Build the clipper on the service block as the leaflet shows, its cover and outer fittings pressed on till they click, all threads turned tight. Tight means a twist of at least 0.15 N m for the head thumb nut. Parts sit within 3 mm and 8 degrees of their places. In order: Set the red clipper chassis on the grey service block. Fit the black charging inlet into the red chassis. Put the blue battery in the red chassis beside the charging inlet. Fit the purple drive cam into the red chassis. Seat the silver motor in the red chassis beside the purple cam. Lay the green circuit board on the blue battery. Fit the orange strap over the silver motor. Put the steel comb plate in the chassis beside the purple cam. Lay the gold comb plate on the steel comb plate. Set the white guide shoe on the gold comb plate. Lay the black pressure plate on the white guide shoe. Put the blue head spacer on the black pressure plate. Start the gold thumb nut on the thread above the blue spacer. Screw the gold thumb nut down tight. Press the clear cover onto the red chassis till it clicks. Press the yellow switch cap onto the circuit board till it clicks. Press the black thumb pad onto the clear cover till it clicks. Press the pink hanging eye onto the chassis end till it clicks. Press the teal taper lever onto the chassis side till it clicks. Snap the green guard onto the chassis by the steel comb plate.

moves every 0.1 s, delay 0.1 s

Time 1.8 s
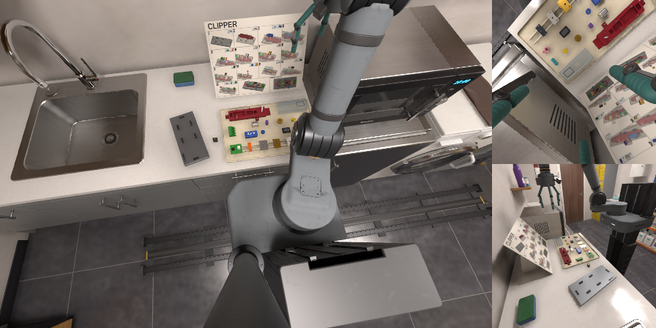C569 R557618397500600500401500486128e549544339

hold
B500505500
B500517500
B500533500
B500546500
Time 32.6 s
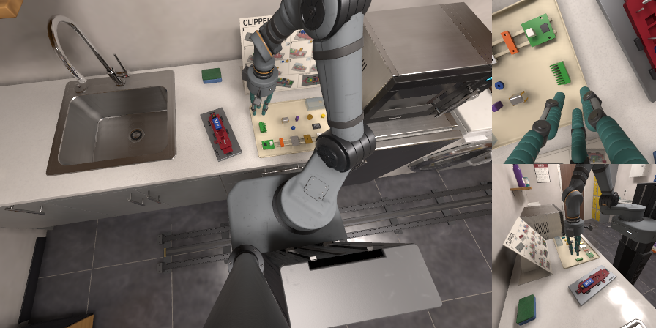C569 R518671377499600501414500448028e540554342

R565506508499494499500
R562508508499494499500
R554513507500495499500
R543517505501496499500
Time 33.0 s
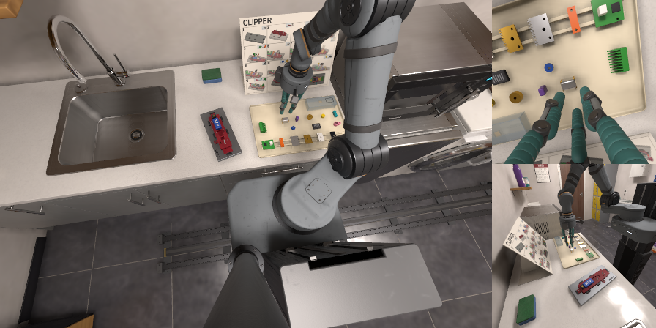C569 R546674380499600500419499441028e556555344

R525518503
R509515502
R501508501
R499502500
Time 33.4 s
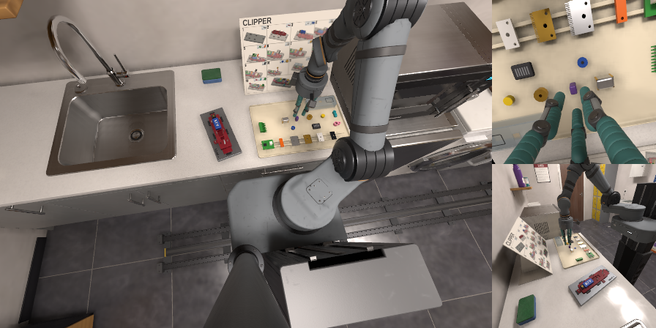C569 R559681382500600500422500438028e563559348

R499500499500500500500
hold
hold
R500505501
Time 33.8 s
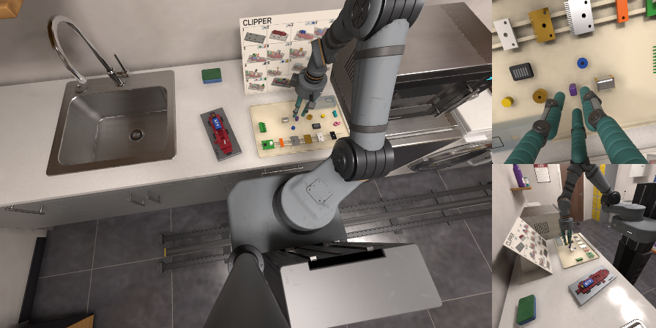C569 R559681382500600500422500438028e563560348

R500510501
R500513500
R499513500
R500510500
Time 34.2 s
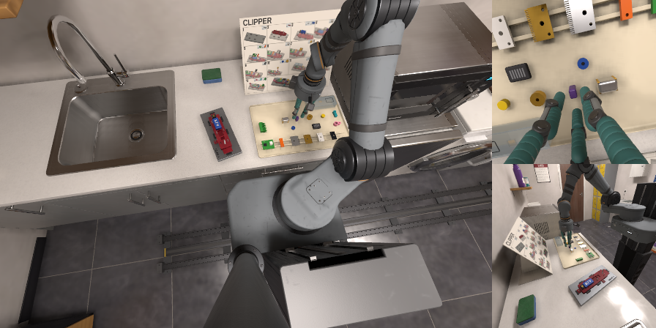C569 R559685382500600500422500438028e563562350

R500506500500501500472
R500503500
R500501500
hold
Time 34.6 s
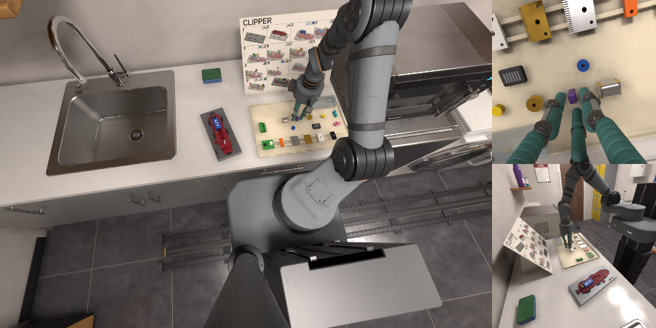C569 R559688382500600500421500439022e563564352

R500500500
hold
hold
hold
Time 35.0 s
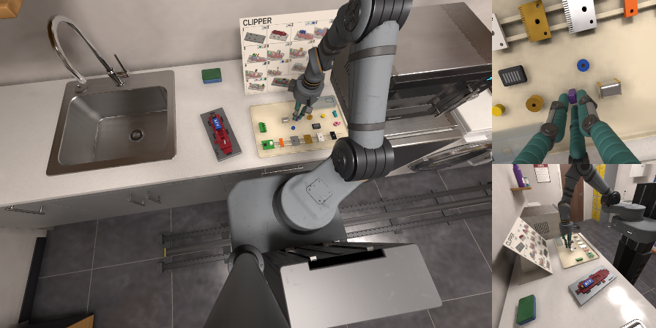C569 R559688382500600500421500439014e563564352

R500499500
R500492500
R499482499
R494468497500504500500
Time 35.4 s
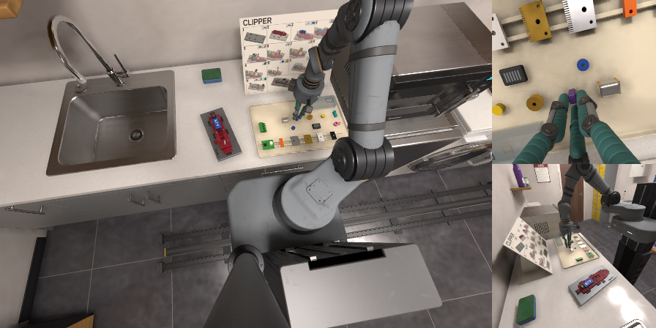C569 R559687382500600500421500439014e563563351

R486458495499510499500
R470464490499517499500
R454476485498522498500e474487484
R445487482498525498500
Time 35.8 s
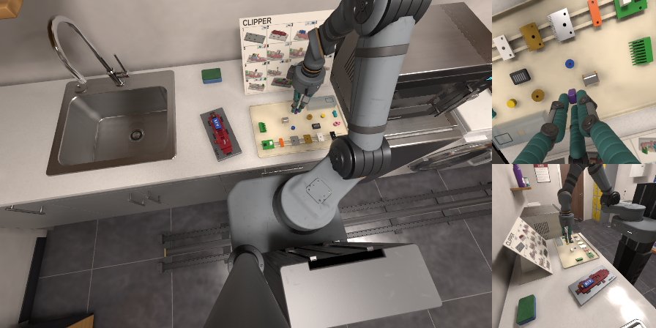C569 R552672380500600500413501451014e559553342

R443493481498527499500
R443497480498528500500
R444498480497528500500
R444498481497529500500
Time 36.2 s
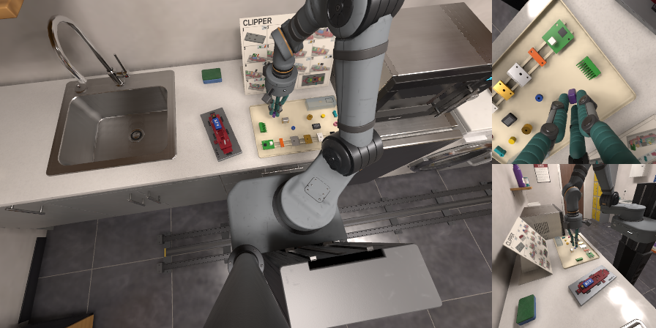C569 R527668372503600497401502489014e545551339

R443498481498529500500
R442498480498528500500
R443499480498527500500
R443502481498525500500
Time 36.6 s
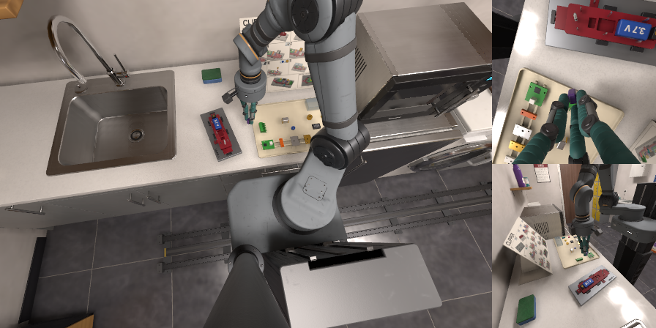C569 R502667363502600493405504531014e529551338

R447507483498521501500e469511499
R462517487499515501500
R479525492499509501500
R491523498
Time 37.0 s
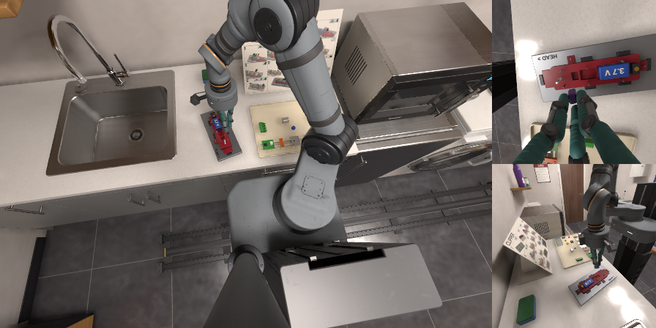C569 R480670356500599490419506559014e515556338

R498516501
R501508501
R501502500501500501500
hold
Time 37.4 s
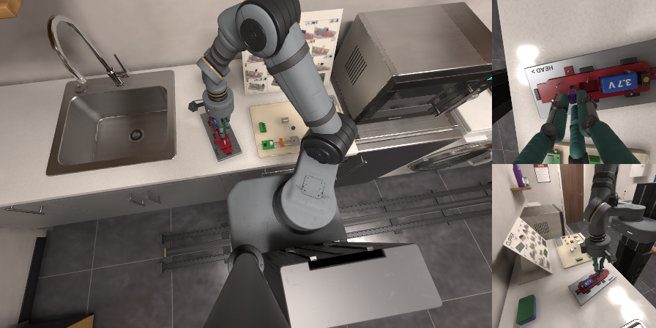C569 R478678355498599489421505562014e511560340

hold
hold
hold
R501503500500501500500
R501506500500502499500
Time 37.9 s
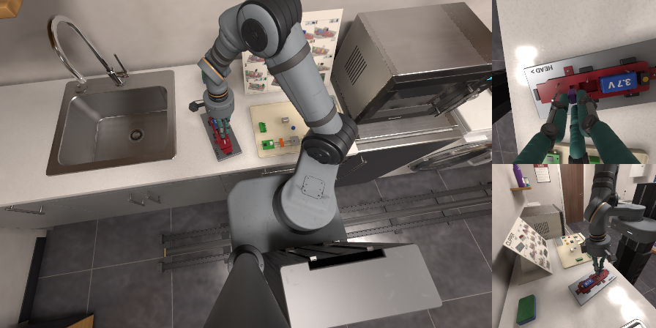C569 R478678355498599490421504562014e511560340

R500507500
R499506501
R500505500
R501504500
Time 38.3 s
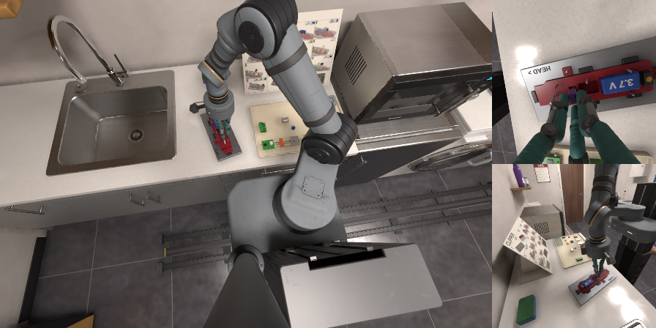C569 R478680355499599490423505563014e510561341

R500504500
R500504500
R500503501
R501502501
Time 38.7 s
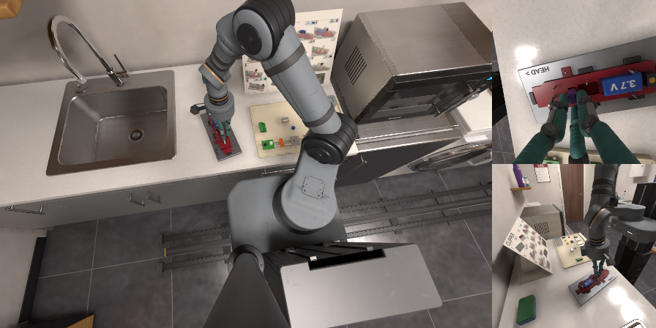C569 R478682355499599490423505563014e509562342

R501502500502500500500
R500502500505500499500
R499503499506500498500
R499503499505500499500
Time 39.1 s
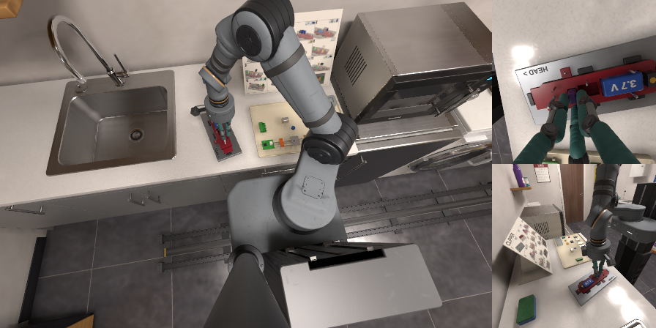C569 R478683355499600494423503563014e508562340

R500503499503500499500
R500503500502500499500
hold
hold
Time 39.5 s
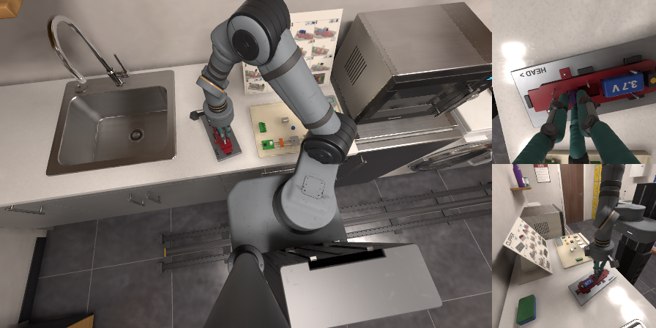C569 R478684355501600500423501563014e506562338

R499502500500500500510
R500502500500500500507
hold
hold
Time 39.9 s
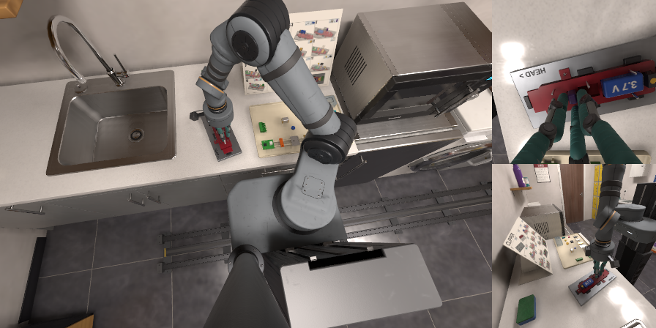C569 R478685355501600500423500563020e506562338

R500499499
R500492499
R501481500
R506467503500497500500
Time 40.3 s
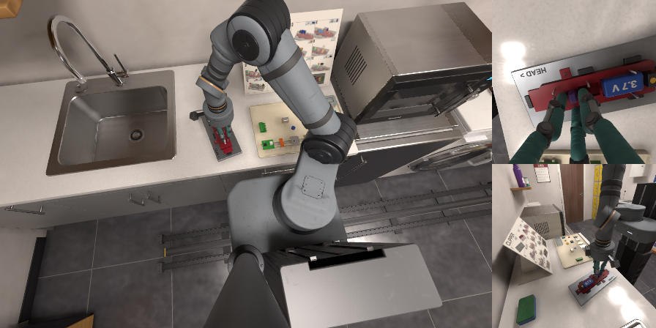C569 R478683355501600500423501563021e507561337

R514459505500494500516
R533470512500488500500
R550487519500482500500
R559498522499478500500
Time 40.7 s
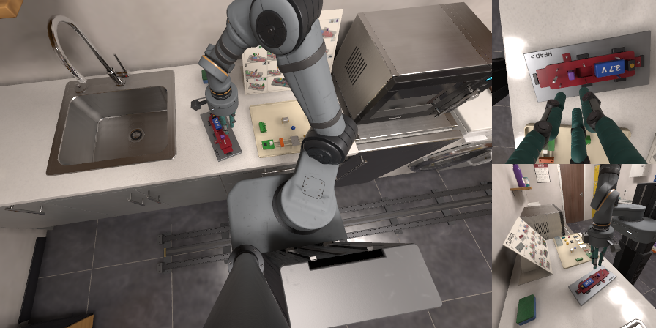C569 R485669358500600501417500555029e519552334

R560503522499477499500
R559505522500476499500
R558506521500476500500
R557508521500477500500
